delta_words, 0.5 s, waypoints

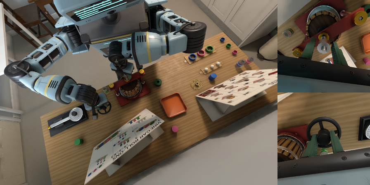R -272 702 181, 0 100 0, -90 0 -43, 31. L -130 639 343, 0 100 -1, 94 0 -33, 41. Base. Camera 851, -8 93 35, 100 9 0

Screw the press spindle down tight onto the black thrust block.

R right 0 close 31 L right 1 up 1 ccw 68 tipleft 1 B500500500
